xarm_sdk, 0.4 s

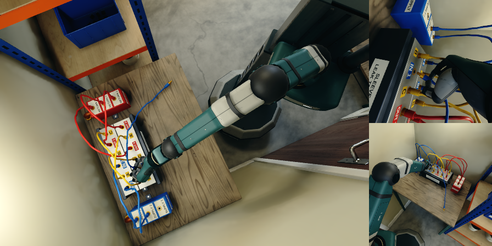R 675 -436 142, 15 -73 -67, 98 18 3, 2, tips 20 34 106, 18 56 108, 7 46 61. Base. Camera 522 -269 1032, -11 -6 -99, -42 91 -1
arm.set_servo_cartesian([675.3, -435.7, 142.4, 177.6, 48.2, 98.5])
arm.set_gripper_position(15)
arm.move_thumb(19.5, 34.4, 106.0)
arm.move_index(18.4, 56.4, 108.4)
arm.move_middle(6.5, 45.8, 61.5)
base.move(0.0, 0.0, 0.0)

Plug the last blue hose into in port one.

arm.set_servo_cartesian([677.4, -435.5, 134.2, 183.7, 46.1, 104.2])
arm.set_gripper_position(0)
arm.move_thumb(19.7, 47.3, 99.6)
arm.move_index(21.4, 42.8, 100.0)
arm.move_middle(6.6, 45.8, 61.7)
